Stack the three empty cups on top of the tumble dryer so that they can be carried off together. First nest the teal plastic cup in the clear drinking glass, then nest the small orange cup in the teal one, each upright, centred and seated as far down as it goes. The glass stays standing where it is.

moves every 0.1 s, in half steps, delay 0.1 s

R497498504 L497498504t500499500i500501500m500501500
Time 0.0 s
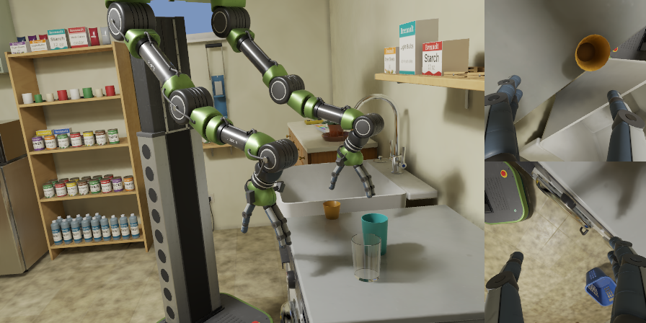C514 R505611496500600500569500428126t500425646i512574647m488574647e461525542 L585611572500600500431500572126t500575645i512426647m488426647e541524618

R497494495499502498500 L495494494499500498500t500491500i500509500m500509500
R496486482496504497500 L492486479496498496500t500488500i500512500m500512500
R493476463496506496500 L489476456489494492500t500489500i500511500m500511500
R490468445493508495500 L488466436486490489500t500498500i500501500m500501500
R488456426491512491500 L490454418479482486500t500489501i500508501m500508501
R482448411488516490500 L491442406472476485500t500498500i500502500m500502500
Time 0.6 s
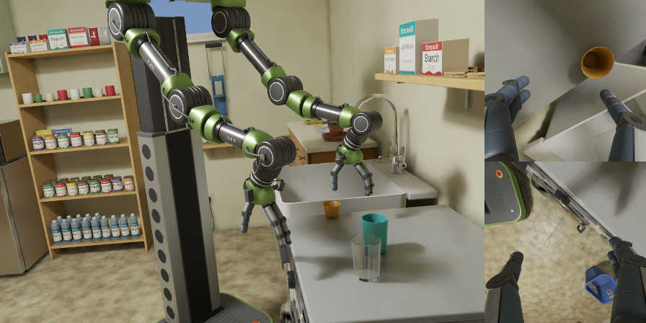C514 R505608490502600498567497426126t500425646i512574647m488574647e460523540 L584608566504600496429506570109t500563646i512438647m488438647e539525618

R477440400486518489500 L495436404469470487500t500488501i500510501m500510501
R471438396486518489500 L497430408468466489500t500502499i500500499m500500499
R464436397486516489500 L497428414467464492500t500494500i500504500m500504500
R460434397484516490500 L496426421467462496500t500504499i500497499m500497499
R456432399484516490500 L496424428466462499500t500503499
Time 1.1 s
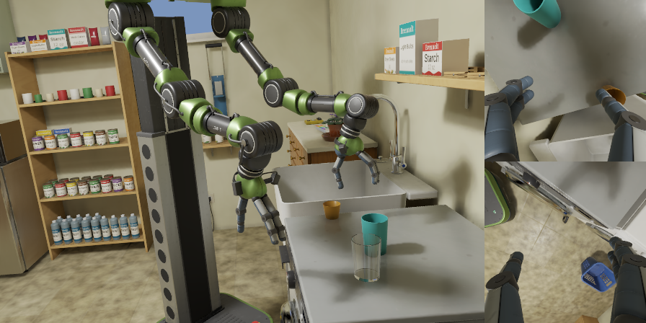C514 R501597469509599488557486419126t500425646i512574647m488574647e457518531 L584595545516596478417525550097t500557646i512443647m488443647e535527617

R454432402484518490500 L496424433466462504500
R451432406484518490500 L494422438467464505500
R448432410485516492500 L494420443469464509500
R448438419486514494500 L492418448468464512500
R452444430488514495500 L489418452467464514500
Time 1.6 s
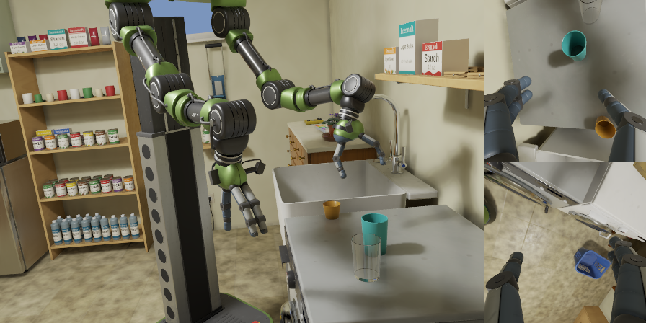C514 R491583448513596476545473415126t500425646i512574647m488574647e451513522 L583579530523589461407532519101t500560645i512441647m488441647e533528617

R461456448489510496500 L488420457469466518500
R471466463492508497500 L487420460470466520500
R481478480 L486422462471468523500
L485426465470470526500
L487436469472474525500
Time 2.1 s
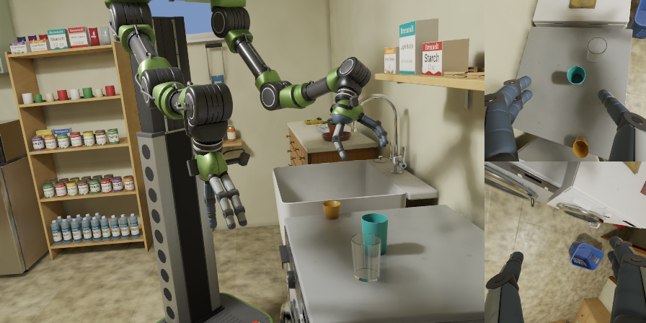C514 R483574436514594469538466414126t500425646i512574647m488574647e447509517 L580562520524582449403521488101t500560645i512441647m488441647e532530618

L488450472476476523500
L491470478480482519500
L495492480487488513500
L498504487493494508500
hold
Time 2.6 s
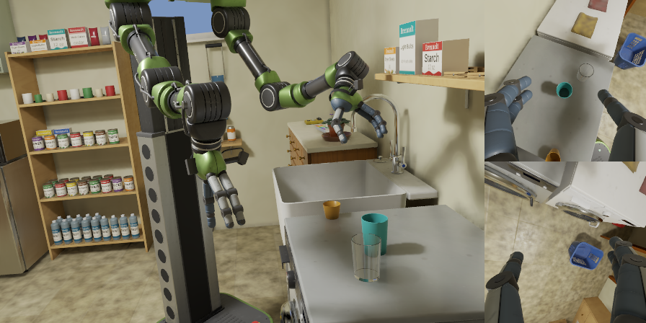C514 R483574435514594469538466414126t500425646i512574647m488574647e447509517 L578553513520577440404502471101t500560645i512441647m488441647e532530619

hold
hold
L499498503
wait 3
R498496505 L500498504
R499494507 L498496505
hold
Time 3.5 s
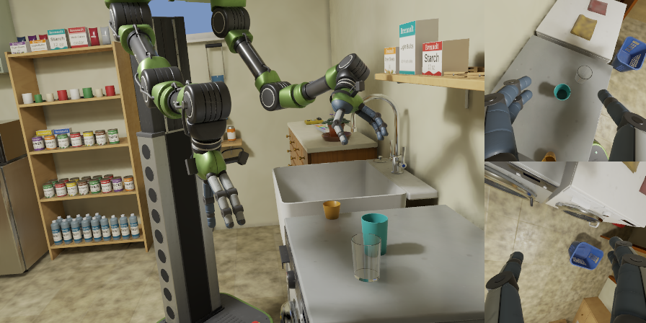C514 R483574435514594469538466414126t500425646i512574647m488574647e447509517 L578554512520577439405500470101t500560645i512441647m488441647e532530619

hold
L500498504
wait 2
R498500505 L499500503
R498506505e501506497 L499508503e503506496
R498520505e501520497 L499522503e503520496
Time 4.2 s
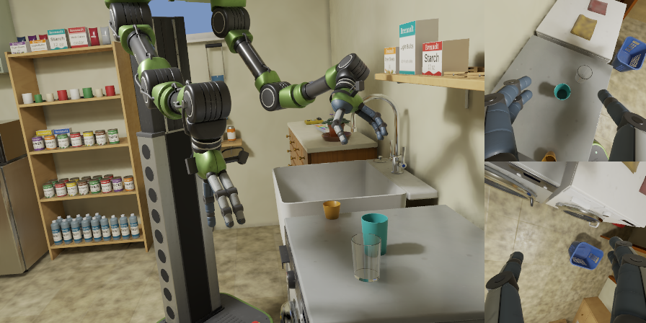C514 R483574436514594469538466414126t500425646i512574647m488574647e447509518 L578554512520577439405500470101t500560645i512441647m488441647e532530619

R498536505e501536497 L500538504e503536496
R500550504e503544496 L500550504e504546498
R500564504e503546496 L499562503e502552499
R500564504e503546496 L499564503e502554499
R499558503e503548496 L499560503e502552499
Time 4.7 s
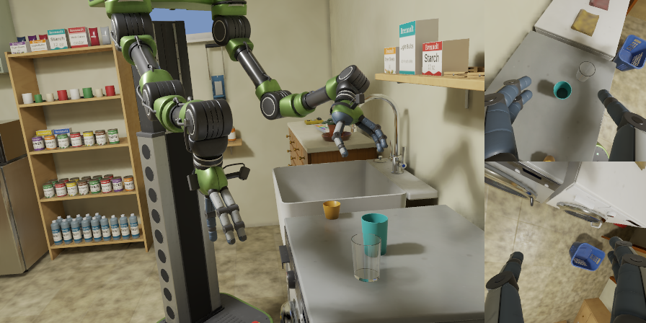C514 R483584436514594469538466414126t500425646i512574647m488574647e447517518 L578564512520577439405500470101t500560645i512441647m488441647e532538619

R499554503e503548496 L500558504e504552498
R499552503e503548496 L500554504e503552496
R500554504e503550496 L500556504e503552496
R500552504e503550496 L499554503e503552496
R500552504e503550496 L499554503e503552496
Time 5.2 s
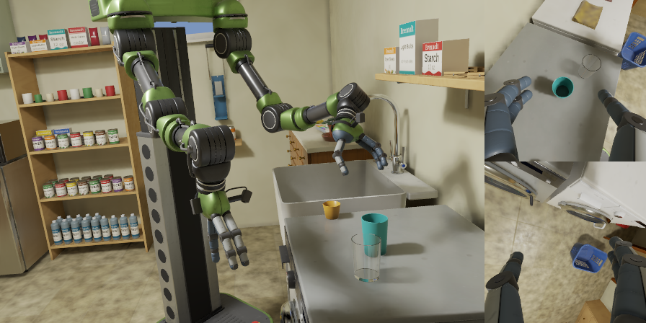C514 R483596436514594468538465414126t500425646i512574647m488574647e447529518 L578576512520577439405500470101t500560645i512441647m488441647e532550619

R499554503e503550496 L499554503e503552496
R499554503e503550496 L499554503e503554496
R499552503e501552497 L499552503e503554496
R500542504e502554499 L499544503e504552496
R500530504e502540499 L499530503e504538496
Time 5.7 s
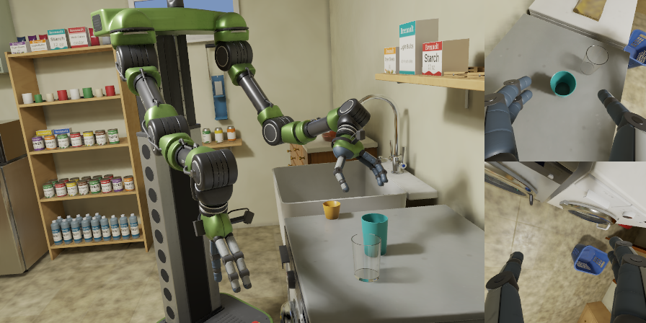C514 R483608436514594468538465414126t500425646i512574647m488574647e447541518 L578588512520577439405500470101t500560645i512441647m488441647e532562619

hold
hold
L500500504
hold
hold
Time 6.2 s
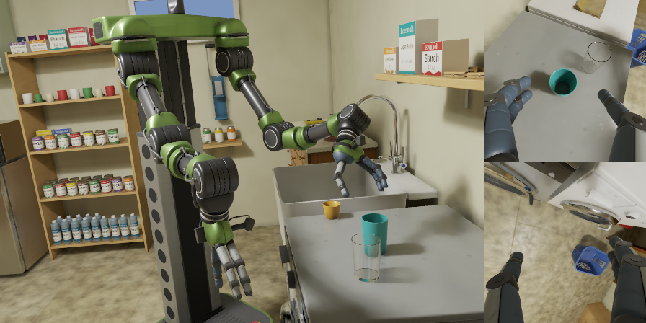C514 R483611436514594469538466414126t500425646i512574647m488574647e447547518 L578591512520577439405500470101t500560645i512441647m488441647e532568619

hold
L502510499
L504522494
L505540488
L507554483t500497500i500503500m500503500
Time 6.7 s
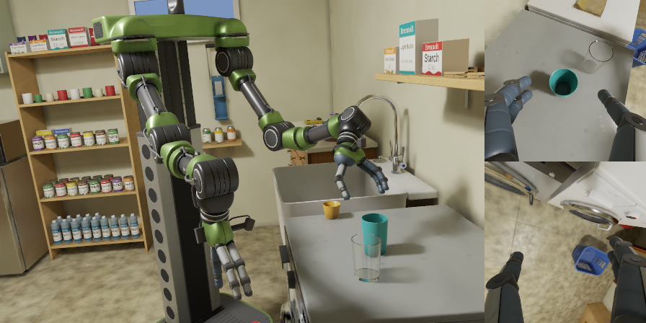C514 R483611436514594469538466414126t500425646i512574647m488574647e447547518 L578593511520577439405500470101t500560645i512441647m488441647e532567619

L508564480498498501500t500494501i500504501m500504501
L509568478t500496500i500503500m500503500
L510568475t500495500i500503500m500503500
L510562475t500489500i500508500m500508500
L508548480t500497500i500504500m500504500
